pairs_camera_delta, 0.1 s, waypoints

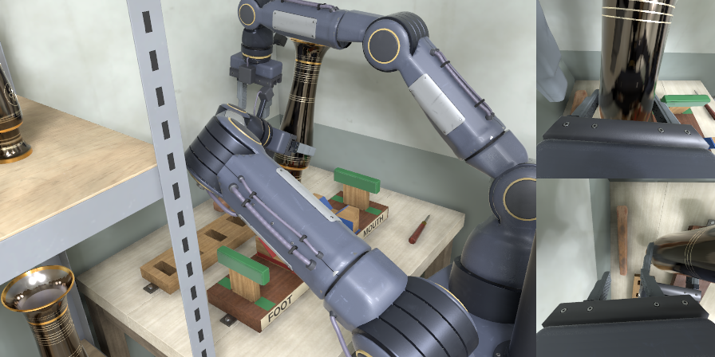R -33 -163 1176, -6 83 55, 85 34 -41, 54. L 62 -78 1183, 63 13 77, 70 33 -63, 87. Camera 653, -6 -88 -48

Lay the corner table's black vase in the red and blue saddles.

R: position x=+0 y=+0 z=+1 | L: position x=-5 y=+18 z=-48 rotation rx=-8.5 ry=-3.8 rz=+8.9 grip=-10
